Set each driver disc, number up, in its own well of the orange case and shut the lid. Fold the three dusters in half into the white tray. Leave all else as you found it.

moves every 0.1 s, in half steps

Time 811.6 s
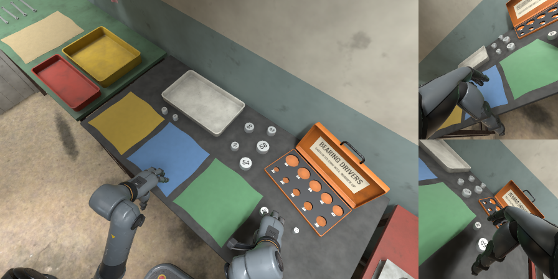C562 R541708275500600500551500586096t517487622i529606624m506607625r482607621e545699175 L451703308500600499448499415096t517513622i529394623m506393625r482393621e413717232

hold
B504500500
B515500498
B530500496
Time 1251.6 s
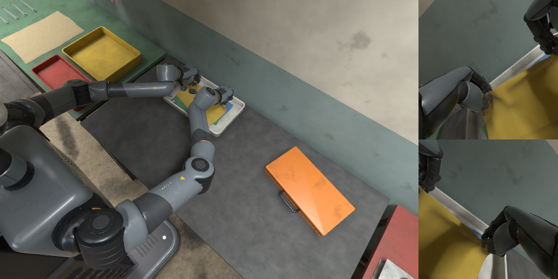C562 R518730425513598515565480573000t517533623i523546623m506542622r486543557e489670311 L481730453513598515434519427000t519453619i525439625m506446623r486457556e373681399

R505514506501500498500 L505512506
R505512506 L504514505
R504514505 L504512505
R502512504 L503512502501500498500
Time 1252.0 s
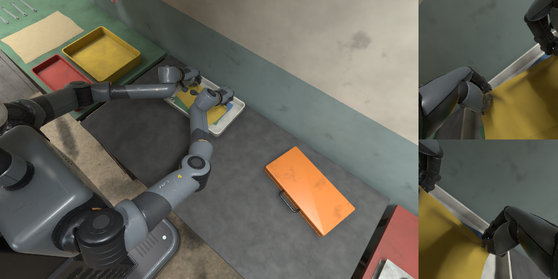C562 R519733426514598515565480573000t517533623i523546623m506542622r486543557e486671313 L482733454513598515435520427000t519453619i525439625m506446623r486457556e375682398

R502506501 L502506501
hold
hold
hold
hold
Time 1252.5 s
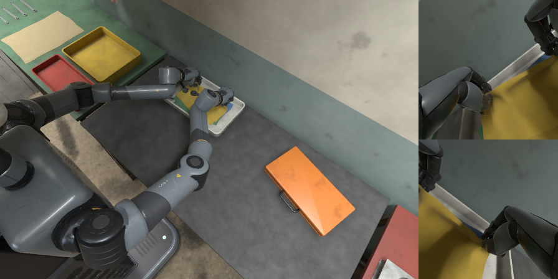C562 R520734426514598515565480573000t517533623i523546623m506542622r486543557e486671314 L482734454514598516435521427000t519453619i525439625m506446623r486457556e375683398

Rt504529488i499486493 L502498501500502500500
R500500500503500500500t503523491i499493496m500498497r500499502 L503498502t500489495i499513495m500506497r500501502
Rt501508498i501507501m500512502r500499505 L502496504t498505501i500504498m500497500r500501505
Rt500497500i502516501m500519502r500498509 L503496502t498516504i500497500m500491502r500502509
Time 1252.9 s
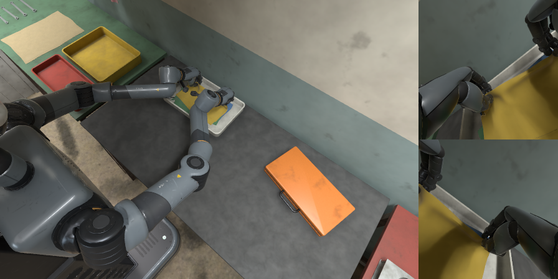C562 R520734426514598516565479573000t517536622i524551624m506547622r487542560e486672313 L483734455514598516434521428000t519455620i525440625m506445623r487458559e376682398

Rt500494501i502517501m500521503 L502494504t497518504i500496500m500489502
Rt499491502i501515500m500516502r500499505 L502496504t498517504m500490502r500501505
Rt500496501i501506500m500506501 L502496504t499507501m500496500r500500503
R502498501i500501500r500500501 L503496502t500501500m500500499
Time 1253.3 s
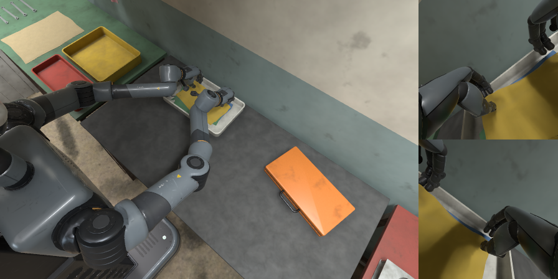C562 R520734426514598516565479573020t517529624i525566624m506565625r487540566e486672313 L484733455514598515434521428020t516472624i525436625m506435625r487460566e377682398

R503498502i500498500 L505498504m500501500r500500501
R502500504m500499500 L505498506
R502500504 L507498507
R505498504 L507498507
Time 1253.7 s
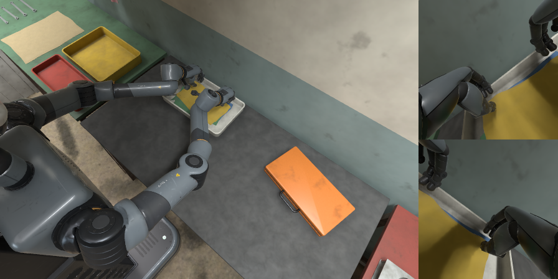C562 R520734427514598516565479573018t517529623i525564625m506564625r487541566e485672314 L485733457514598516434521428019t517471623i525435625m506435625r487460567e379681398

R506498505 L507500507
R506500505 L507500507
R505500506 L507500507
R504498505 L507500507
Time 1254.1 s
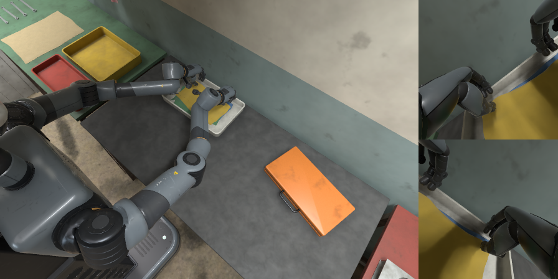C562 R522734428514598516565479573018t517529623i525564625m506564625r487541566e483671316 L486733459514598515434521428019t517471623i525435625m506435625r487460567e381680397

R504498505 L507498507
R505500504 L507498507
R502500504 L506500505
hold
